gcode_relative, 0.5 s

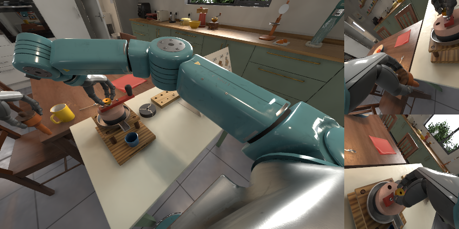R 616 -43 206, 0 0 -100, 61 -80 0, 22, tips 15 29 124, 22 64 125, 4 68 125. L 682 198 193, 0 0 -100, -82 57 0, 46, tips 15 -14 125, 21 -74 125, 4 -75 125. Base. Camera 164 -47 491, 57 -41 -71, -59 -81 0

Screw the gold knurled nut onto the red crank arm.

T1 G91 G1 X0.0 Y0.2 Z0.4 A0.1 B0.1 C17.7 S28.2
T1 M100 (thumb) -0.4 -10.2 1.7
T1 M100 (index) 1.1 7.3 1.4
T1 M100 (middle) -0.2 7.0 0.9
T2 G91 G1 X0.0 Y0.0 Z0.0 A0.0 B0.0 C0.0 S30.9
